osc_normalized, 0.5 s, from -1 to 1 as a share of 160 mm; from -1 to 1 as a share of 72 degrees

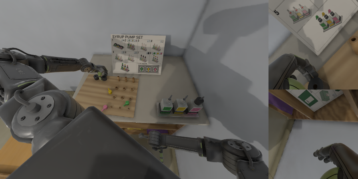R 241 -76 686, -36 -56 -75, 91 -4 -40, 96, tips 15 -12 123, 21 106 124, 4 106 125, -13 107 122, -28 104 102. L 376 585 838, 1 -1 -100, -95 -30 0, 38, tips 15 -19 124, 24 -73 125, 6 -73 125, -10 -40 66, -21 -39 60. Base. Head 37 53. Camera 80 49 1419, 47 36 -80, 61 -79 0

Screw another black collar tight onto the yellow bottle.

[0.000, 0.000, 0.000, 0.000, 0.000, 0.000, -1.00, 0.000, 0.000, 0.000, 0.000, 0.000, 0.000, 0.000, 0.000, 0.000, 0.000, 0.000, 0.000, 0.000, 0.000, 0.000, -0.002, 0.000, -0.031, 0.000, 0.000, 0.000, 0.60, 0.000, -0.006, 0.001, -0.002, 0.010, -0.001, 0.000, 0.037, 0.000, 0.000, 0.000, 0.000, 0.000, 0.000, 0.000, 0.000, 0.000, 0.000, 0.000, 0.000]
